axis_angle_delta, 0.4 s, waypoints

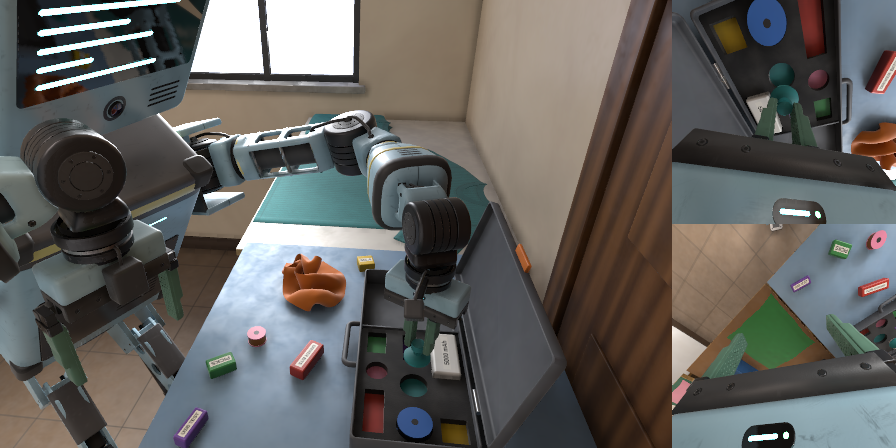R 412 -130 243, 0 0 -100, 0 100 0, 110. L 624 190 101, -1 1 -100, -100 0 1, 20. Base. Camera 818 -294 603, -51 70 -50, 81 59 0

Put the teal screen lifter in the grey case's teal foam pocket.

right position: 0.0 0.0 0.0
left position: 0.7 -1.6 0.1; rotation: -0.13 -0.81 -0.58 0.9; gripper: 0.0
base: 0.0 0.0 0.0
